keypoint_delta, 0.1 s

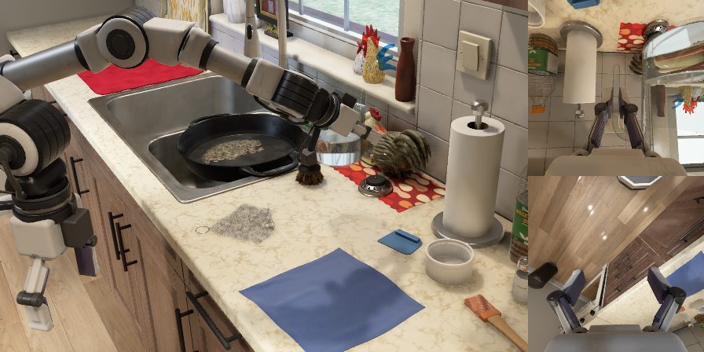R -268 495 644, 0 100 0, 28 0 96, 96. L 181 537 1182, 68 59 43, -52 -3 86, 9. Camera 759, -2 46 89, 100 5 0

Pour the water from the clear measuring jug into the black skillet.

R499500500501499500501499500 L500497515498500502491500518
